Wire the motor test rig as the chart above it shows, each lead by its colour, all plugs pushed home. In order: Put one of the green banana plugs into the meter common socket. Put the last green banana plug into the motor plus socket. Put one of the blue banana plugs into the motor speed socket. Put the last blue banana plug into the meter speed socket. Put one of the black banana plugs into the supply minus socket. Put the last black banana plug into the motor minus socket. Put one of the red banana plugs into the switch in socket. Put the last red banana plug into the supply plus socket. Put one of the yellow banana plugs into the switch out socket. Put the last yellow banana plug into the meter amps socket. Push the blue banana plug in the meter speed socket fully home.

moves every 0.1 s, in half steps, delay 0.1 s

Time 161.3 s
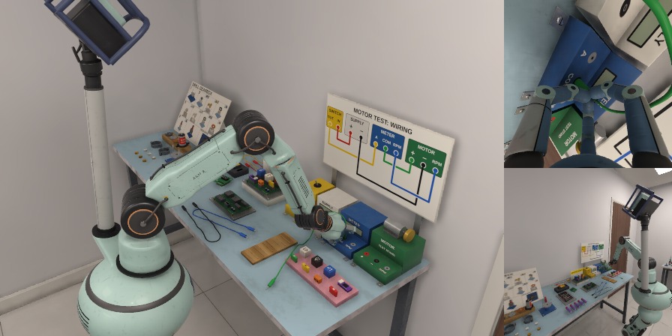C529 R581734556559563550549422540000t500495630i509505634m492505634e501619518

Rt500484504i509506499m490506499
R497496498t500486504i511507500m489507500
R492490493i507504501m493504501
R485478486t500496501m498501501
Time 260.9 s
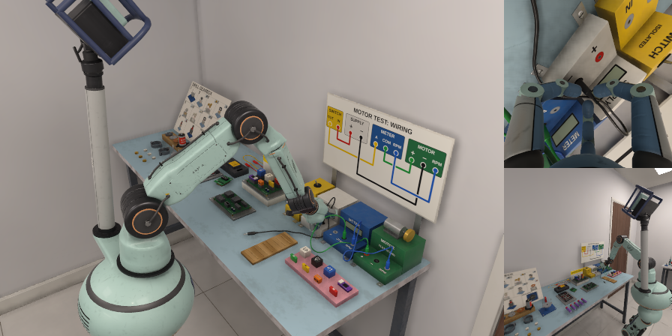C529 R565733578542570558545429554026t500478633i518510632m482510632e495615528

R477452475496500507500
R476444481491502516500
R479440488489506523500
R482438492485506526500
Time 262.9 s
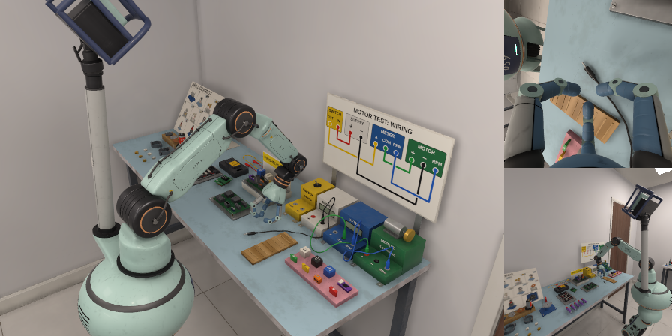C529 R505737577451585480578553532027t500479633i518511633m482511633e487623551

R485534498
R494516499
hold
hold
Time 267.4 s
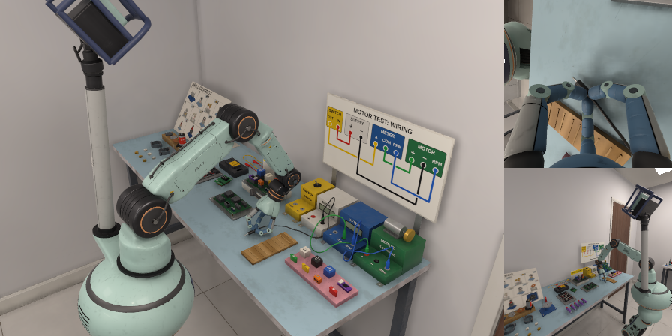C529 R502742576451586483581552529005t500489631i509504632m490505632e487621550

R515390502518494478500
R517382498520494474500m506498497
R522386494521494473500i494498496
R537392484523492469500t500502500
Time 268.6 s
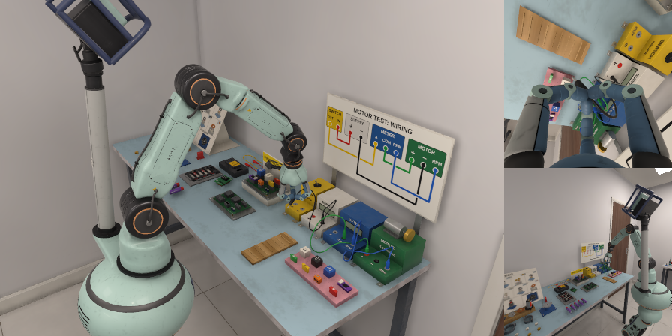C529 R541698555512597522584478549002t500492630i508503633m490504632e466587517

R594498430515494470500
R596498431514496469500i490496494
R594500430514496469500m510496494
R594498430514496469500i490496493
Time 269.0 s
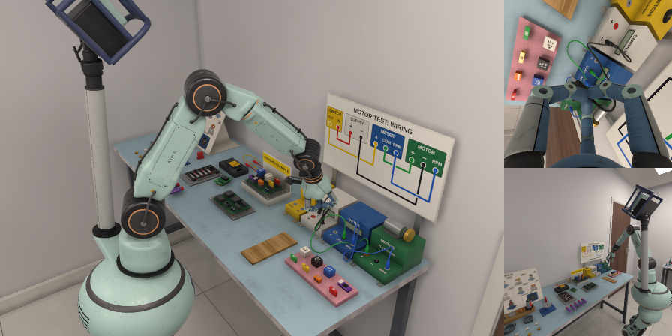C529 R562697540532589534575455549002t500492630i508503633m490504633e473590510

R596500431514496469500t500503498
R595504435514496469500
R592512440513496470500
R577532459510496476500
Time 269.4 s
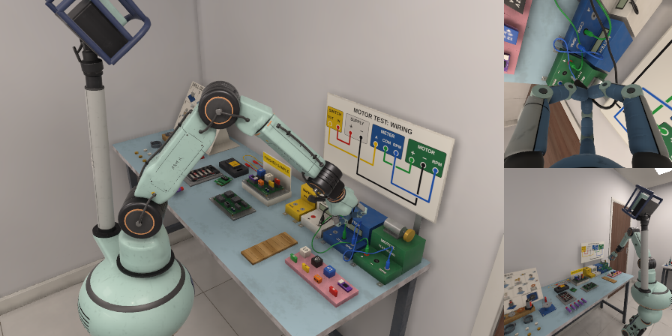C529 R582697525549576543560435546002t500492630i508503633m491503633e485598502

R563550479507498483500
R545562498503500490500
R529564510
R520564517501500498500
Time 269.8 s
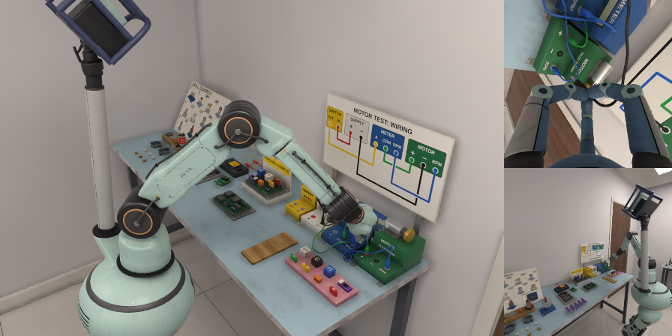C529 R595708521556569547553427544002t500492630i508503633m491503633e496609500

R518562517t500503499i491497494m509497494
R517560515t500502500i492498495m507498495
R515556514
R513540510t500502499m508497495
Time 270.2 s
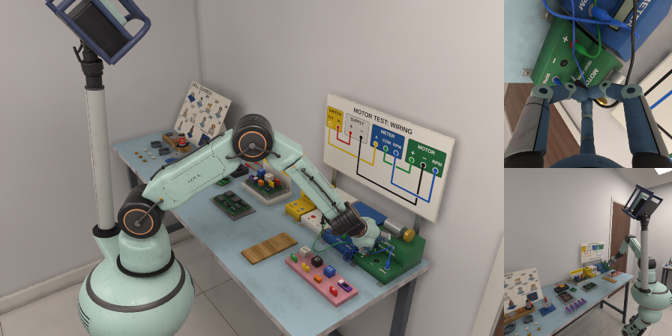C529 R599721524556568547552427544002t500492631i508503633m491504633e503618501

R508524507
R502512504
hold
hold
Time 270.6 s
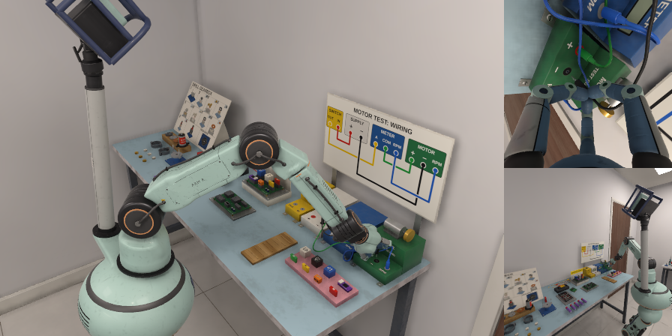C529 R600726525556568547552427544002t500492631i508503633m491504633e504621501

R500500500
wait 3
R500504500
R498510499
R498512499
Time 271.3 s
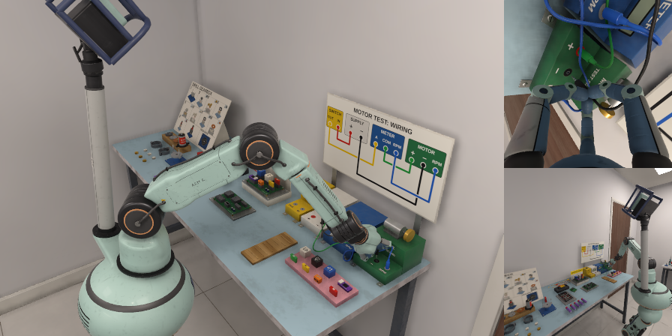C529 R600727525556568547552427544002t500492631i508503633m491504633e505622501

R498512499
R500510500
R503506499
R504504500
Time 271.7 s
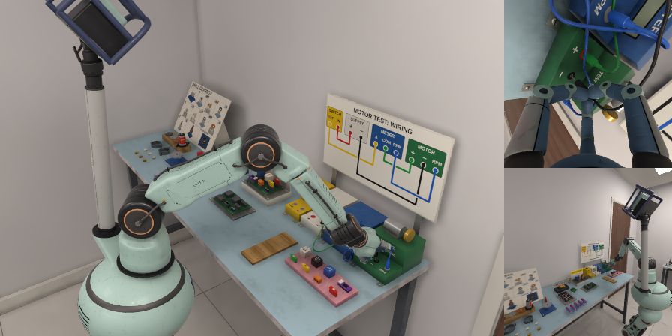C529 R600729525556568547552427544002t500492631i508503633m491504633e505623501

R506504501
R506504501
R506504501
R504504500
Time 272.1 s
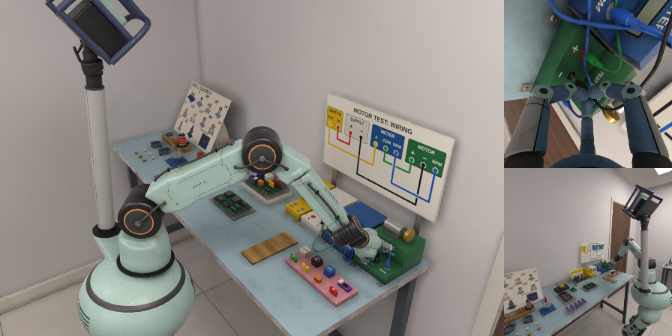C529 R602730525556568547552427544002t500492631i508503633m491504633e506624501

R501504498
R499504497
R501502498
hold
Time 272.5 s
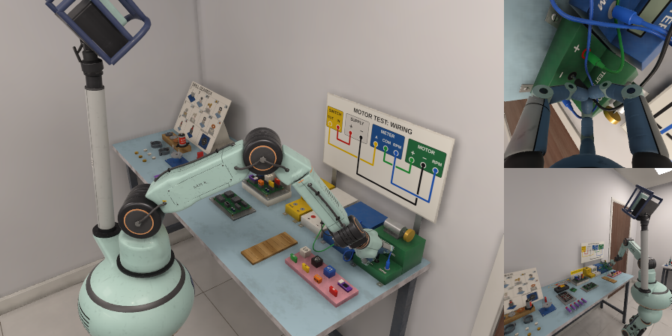C529 R602730525556568547552427544002t500492631i508503634m491504634e506625501

hold
Rt500502499i491497494
R500502500t500505496i487494490m513495490
Rt500509494i483492485m517492485
R501506498
R501510498i482492485
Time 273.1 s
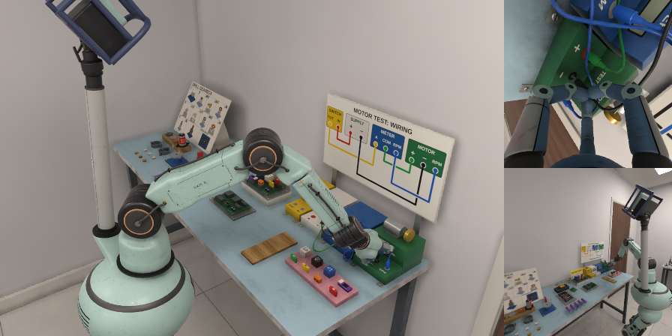C529 R602731525556568547552427544001t500493630i508503633m491504633e507625501

R500512500t500509494i481490484m519491484
R500514500t500511492i479489481m521490481
R500512500t500512491i477488478m522489479
R500514500t500512491m523488478
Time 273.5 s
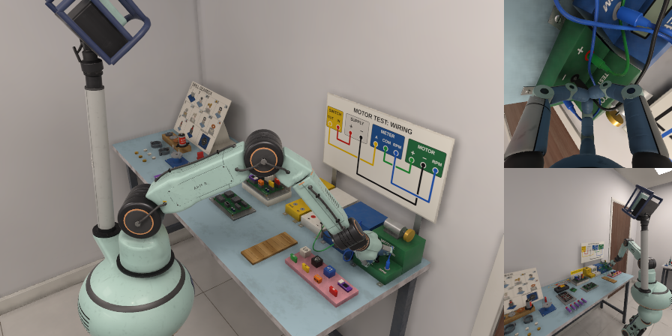C529 R602732524556568547552427544001t500494630i508504634m491504634e507626501

R500518500
R500520500
R502522501
R503522499
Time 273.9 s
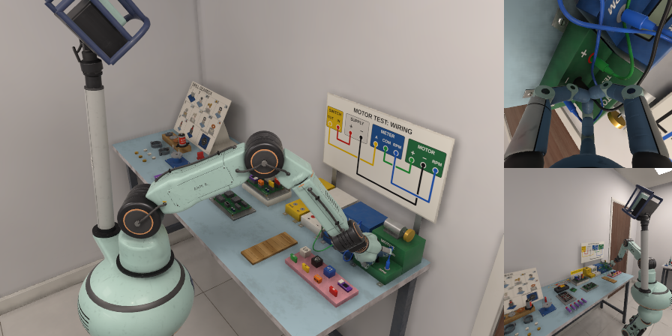C529 R602734524556568547552426544000t500495629i508505634m491505633e508628501

R503524499
hold
hold
R502512501t500508493i479487480m520488481
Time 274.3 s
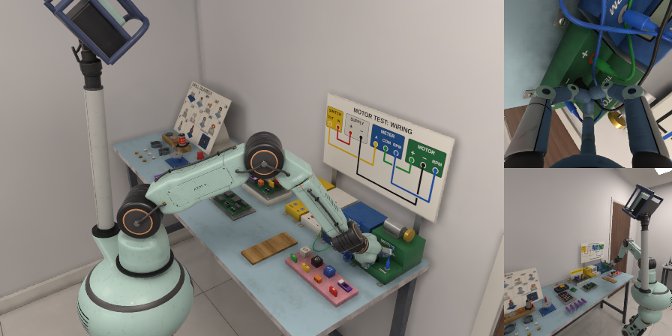C529 R602734524557567547551426543000t500496629i509505634m491506633e508628501

R500502500t500498499i490494490m509494490
R500502500t500487503i504502497m496502497
R500500500t500484504i510506499m491506499
R496494495t500485505i511507501m490507501
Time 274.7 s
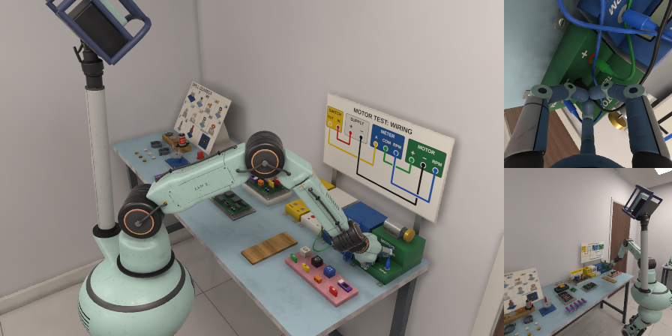C529 R602734524556568547552427544006t500489630i510505631m490505631e508627501

R491486492t500493502i508505502m490506502
R483472485i502502500m493504501
R475454479499500502500t500500499
R467430476496500507500t500501499i499500500m500499500
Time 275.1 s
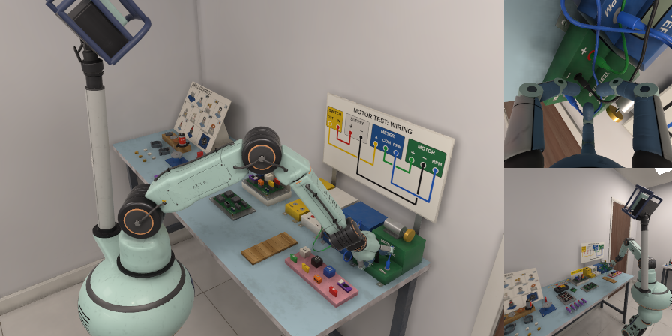C529 R599730522556568547552427544029t500478633i519511632m479512633e506624500

R464406479493500512500m503498500
R462394485491500516500
R458392492487502518500
R445410519486502520500
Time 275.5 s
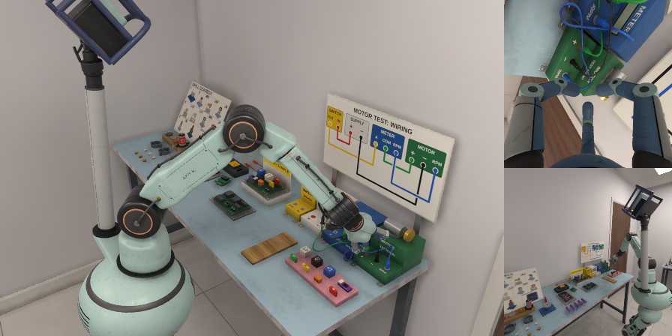C529 R589707518549577542560436548026t500479632i518511633m481511633e491604500

R434428550485502521500
R430460577486502520500
R430484593487502518500
R429498598487502518500
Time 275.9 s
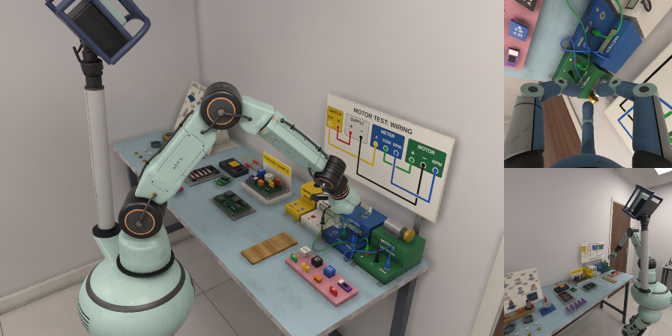C529 R574697532538586533569450552026t500479632i518511633m482511633e479593509

R431502599488502516500
R431502599488502516500
R432502597490502517500
R432502597490502517500
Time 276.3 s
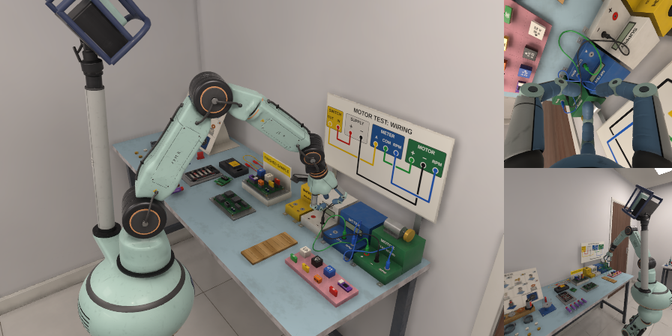C529 R559698553528593524575463555026t500479632i518511633m482511633e472591518

R432502597488502516500
R432502597489502515500
R432504597489502515500
R430504596490504517500
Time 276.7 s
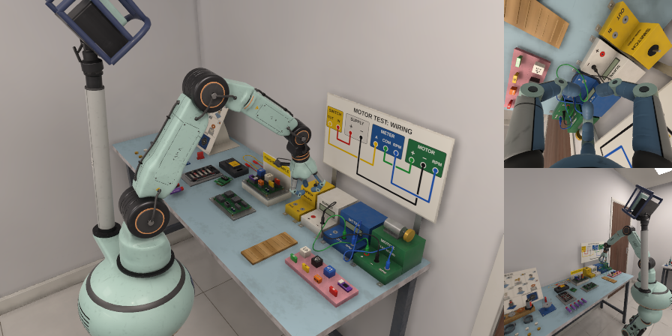C529 R544698574518597515579476556026t500479632i518511633m482511633e469591527

R432504597490504517500
R432502597489502515500
R432502597489502515500
R434502594489502515500
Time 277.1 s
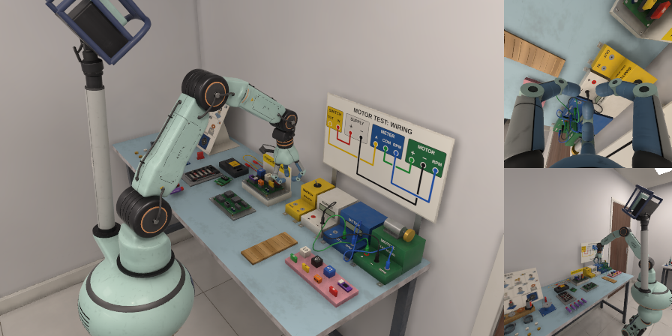C529 R529699595507600506583490556026t500479632i518511633m482511633e468596539

R440504588489502515500
R455504566493502512500
R471502541496500507500
R487500518
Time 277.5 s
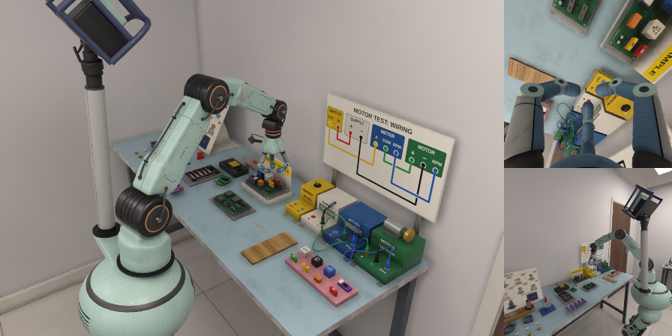C529 R519700609500600500584500555026t500479632i518511633m482511633e468601547

R495500504
hold
hold
hold
B500502500
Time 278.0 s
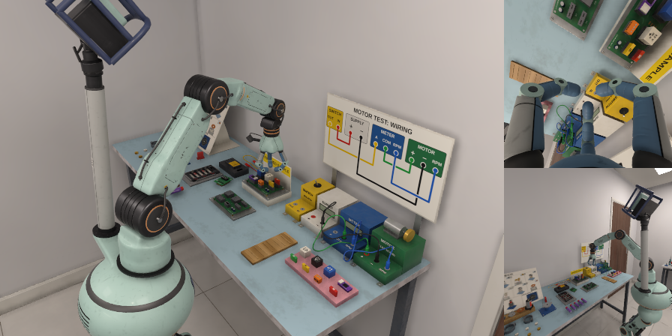C529 R518700610499600500583501555026t500479632i518511633m482511633e467602549

B501505500
B502508500
B502511500
B503515500
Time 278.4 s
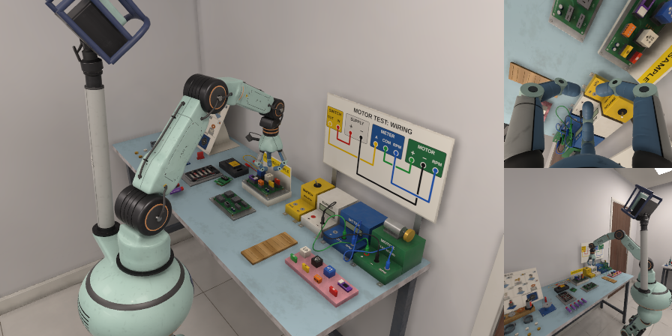C529 R517700613499600500583501555026t500479632i518511633m482511633e466602552

B503518500
B504521500
B504524500
B505527500
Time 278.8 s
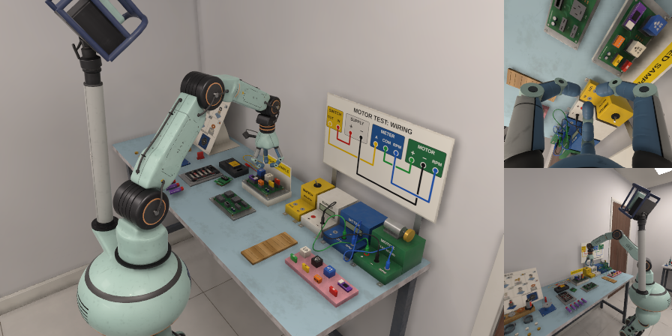C529 R513700621499600500583501555026t500479632i518511633m482511633e463602560

B506529500
B506531501
B506533501
B506535500
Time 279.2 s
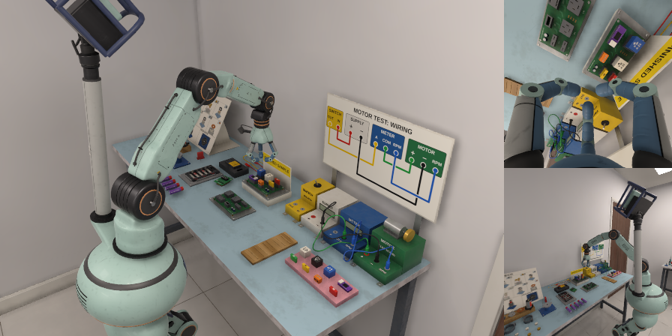C529 R508700634499600500583501555026t500479632i518511633m482511633e457602573

B507536500
B507537500
B507538500
B507539500
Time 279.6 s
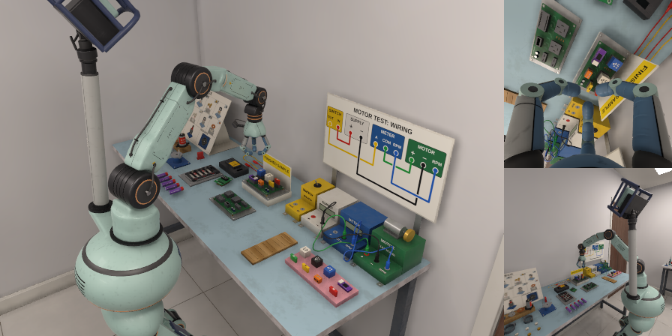C529 R502700649499600500583501555026t500479632i518511633m482511633e451602588

R500500500 B507540500
B507539501
B507538501
B508538500
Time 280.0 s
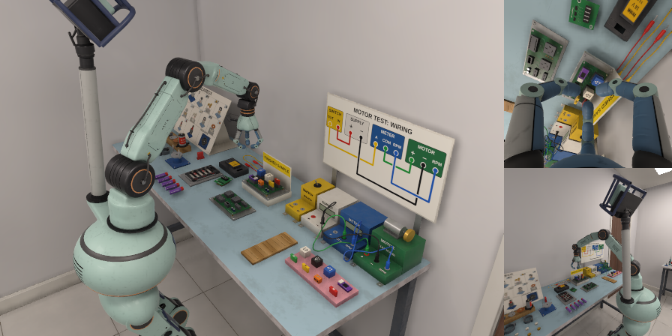C529 R494700665499600500583501556026t500479632i518511633m482511633e444602604

B508538500
B507537500
B506535500
B506533500
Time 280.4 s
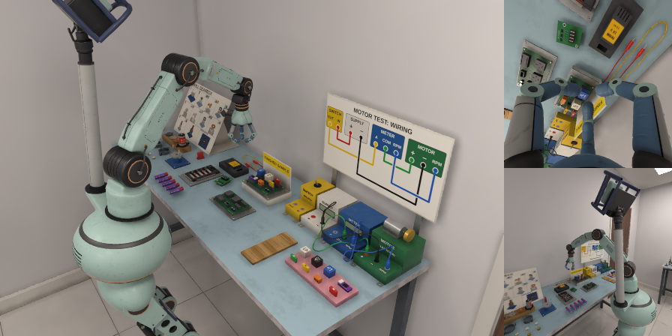C529 R488700681499600500583501555026t500479632i518511633m482511633e438602619

B506531500
B505529500
B505527500
B504524501
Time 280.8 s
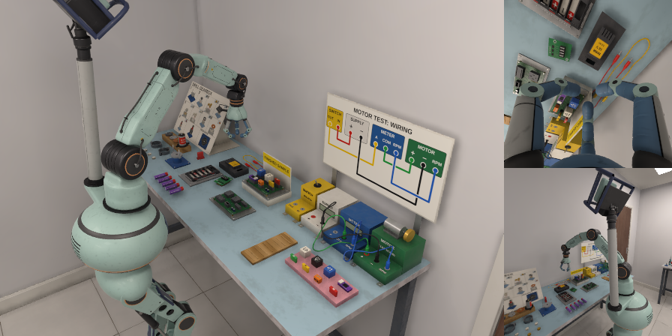C529 R483700693499600500583501555026t500479632i518511633m482511633e432602631

B504521501
B504518500
B503515500
B502512500
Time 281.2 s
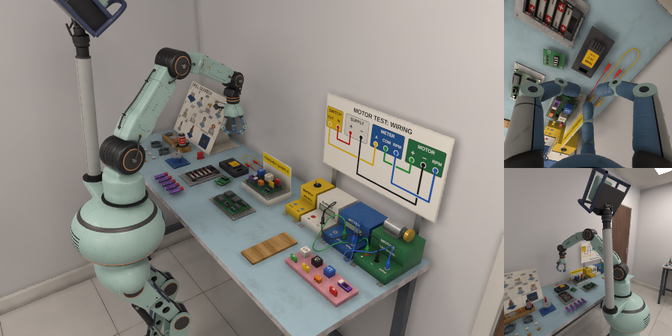C529 R480700700499600500583501556026t500479632i518511633m482511633e429602639

B501509500
B501505500
hold
hold
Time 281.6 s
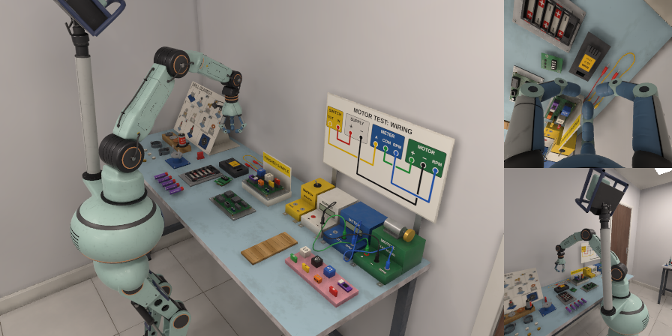C529 R478700703499600500583501556026t500479632i518511633m482511633e428602641

hold
hold
hold
hold
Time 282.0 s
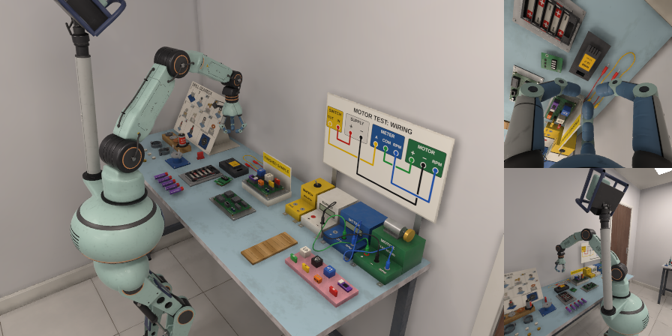C529 R479700702499600500583501556026t500479632i518511633m482511633e428602641

hold
R515510506502500501500
R530522515504500500500
R554540530509500496500
R576554540513500494500
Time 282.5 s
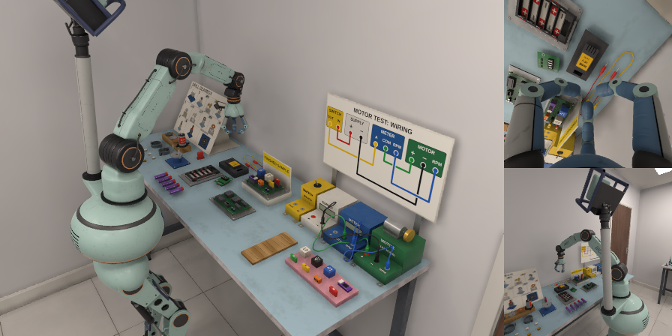C529 R483703705499600502583500556026t500479632i518511633m482511633e432607644

R582566541513500494500
R578574541512500495500
R563584535510500492500
R545588526506500490500
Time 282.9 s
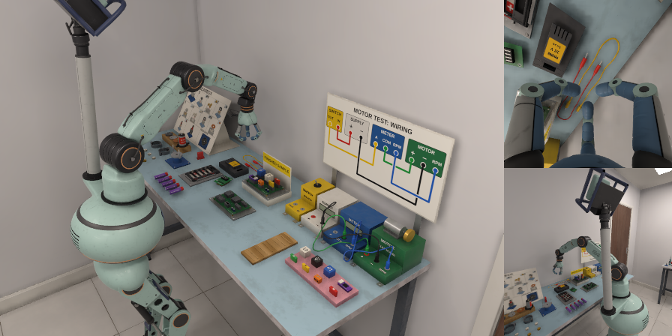C529 R500718713502599510583492555026t500479632i518511633m482511633e442624650

R528588519499500495500
R520582514490500501500
R513564510484498507500
R508542507483500509500
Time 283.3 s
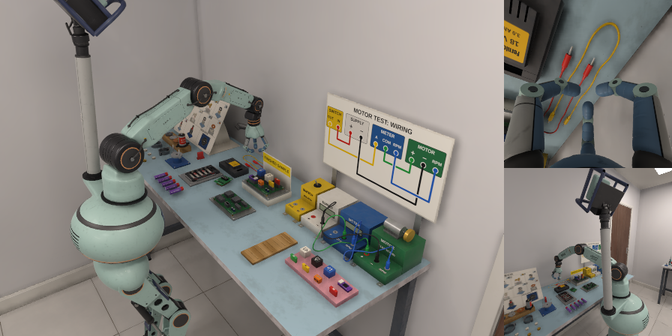C529 R506736717504600506583493556026t500479632i518511633m482511633e447644656

R502520504490500506500
hold
hold
hold
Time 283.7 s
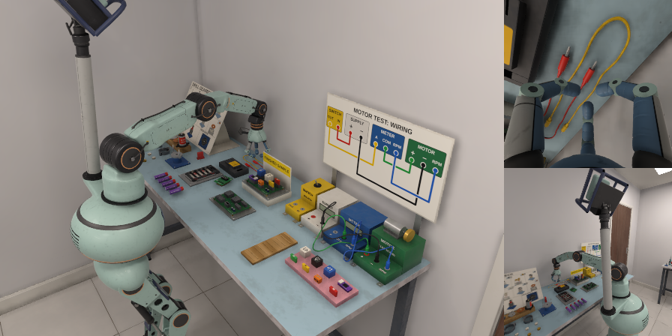C529 R506740717500600500583500556026t500479632i518511633m482511633e448652658

hold
R499504502
R498508503
R498512503500498500500
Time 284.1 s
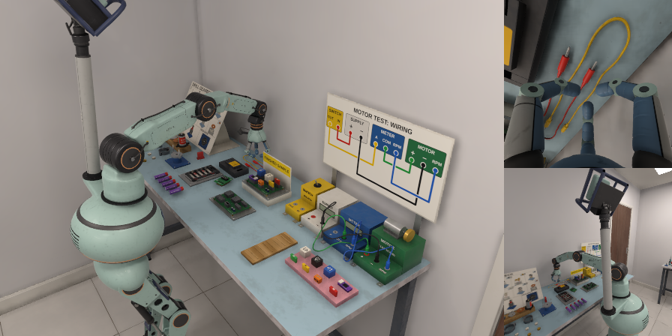C529 R506740718500600500583500556026t500479632i518511633m482511633e448652658

R498510503
R498510503500498500500
R496510502500498500500
R496510502500498500500
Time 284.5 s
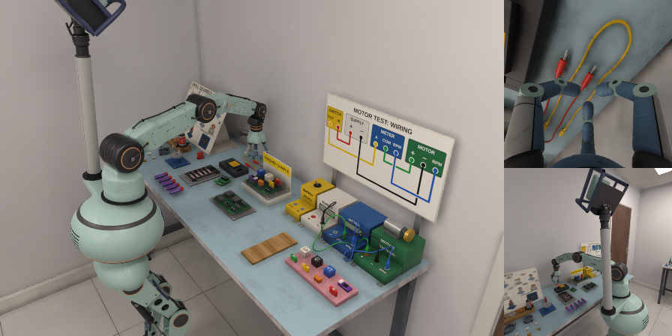C529 R506743718500600500582500558026t500479632i518511633m482511633e448654658

R496510502500498500500
R498512503500498500500
R497512505500498500500
R498510503
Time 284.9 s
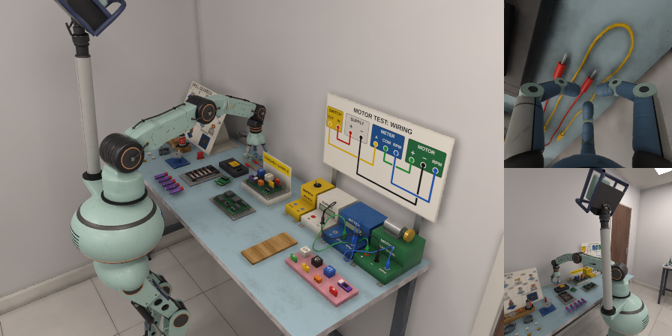C529 R505745719500600500581500559026t500479632i518511633m482511633e448656659

R499508502
R500510500
R500512500
R500512500
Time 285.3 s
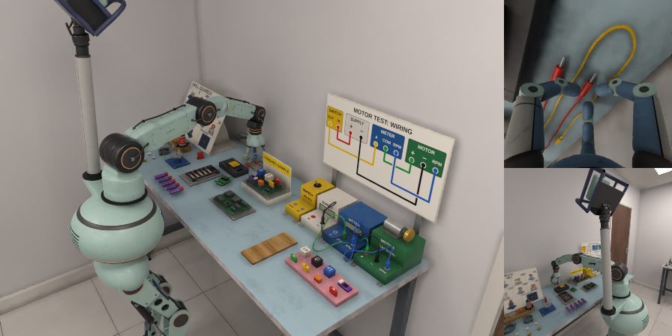C529 R505747719500600500581500559026t500479632i518511633m482511633e448658659

R500510500
R500510500
R500510500
R500510500
